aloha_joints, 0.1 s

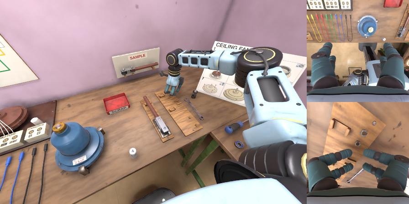R joints 103 48 -120 73 104 -79 79, 539 -358 37, -8 -4 -100, 51 -86 -1, 20, tips 19 -18 109, 19 18 109, -19 18 109, -19 -18 109. L joints 160 31 -129 70 -39 115 -60, 412 240 459, 0 0 -100, 0 -100 0, 112, tips 19 66 131, 19 -66 131, -19 -66 131, -19 66 131. Torso joints 616. Base. Head -25 47. Camera 126 -34 515, 62 -29 -73, -42 -91 0
[2.798, 0.535, -2.254, 1.217, -0.676, 2.015, -1.051, 1.00, 0.019, 0.066, 0.131, 0.019, -0.066, 0.131, -0.019, -0.066, 0.131, -0.019, 0.066, 0.131, 1.805, 0.842, -2.099, 1.270, 1.823, -1.374, 1.384, 0.18, 0.019, -0.018, 0.109, 0.019, 0.018, 0.109, -0.019, 0.018, 0.109, -0.019, -0.018, 0.109, 0.616, 0.000, 0.000, 0.000, -0.436, 0.821]

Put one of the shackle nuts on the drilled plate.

[2.797, 0.535, -2.254, 1.216, -0.676, 2.015, -1.051, 1.00, 0.019, 0.066, 0.131, 0.019, -0.066, 0.131, -0.019, -0.066, 0.131, -0.019, 0.066, 0.131, 1.785, 0.837, -2.099, 1.259, 1.817, -1.358, 1.337, 0.18, 0.019, -0.018, 0.109, 0.019, 0.018, 0.109, -0.019, 0.018, 0.109, -0.019, -0.018, 0.109, 0.616, 0.000, 0.000, 0.000, -0.436, 0.820]
